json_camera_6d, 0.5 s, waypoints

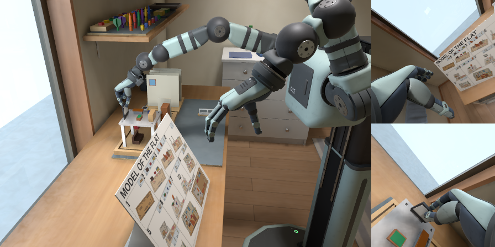R -247 -77 1240, 2 89 45, -99 -5 14, 0, tips 13 32 105, 14 46 106, 5 37 55, -8 35 49. L 98 16 618, 1 89 46, 99 -6 8, 81, tips 13 10 103, 18 -89 104, 3 -89 105, -11 -90 102. Base. Camera 1458, -1 -89 -46
{"right": {"position": [-0.247, -0.077, 1.240], "rotation": [-0.149, 0.448, -0.881, -0.989, -0.052, 0.140], "gripper": 0.000, "thumb": [0.013, 0.032, 0.105], "index": [0.014, 0.046, 0.106], "middle": [0.005, 0.037, 0.055], "ring": [-0.008, 0.035, 0.049]}, "left": {"position": [0.098, 0.016, 0.618], "rotation": [-0.099, -0.454, 0.886, 0.995, -0.057, 0.082], "gripper": 0.081, "thumb": [0.013, 0.010, 0.103], "index": [0.018, -0.089, 0.104], "middle": [0.003, -0.089, 0.105], "ring": [-0.011, -0.090, 0.102]}, "base": [0.000, 0.000, 0.000]}

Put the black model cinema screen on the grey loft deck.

{"right": {"position": [-0.247, -0.076, 1.241], "rotation": [-0.173, 0.458, -0.872, -0.985, -0.088, 0.149], "gripper": 0.000, "thumb": [0.014, 0.039, 0.103], "index": [0.015, 0.039, 0.103], "middle": [0.005, 0.037, 0.055], "ring": [-0.008, 0.035, 0.049]}, "left": {"position": [0.099, 0.016, 0.618], "rotation": [-0.099, -0.453, 0.886, 0.995, -0.057, 0.082], "gripper": 0.081, "thumb": [0.013, 0.010, 0.103], "index": [0.018, -0.089, 0.104], "middle": [0.003, -0.089, 0.105], "ring": [-0.011, -0.090, 0.102]}, "base": [0.000, 0.000, 0.000]}
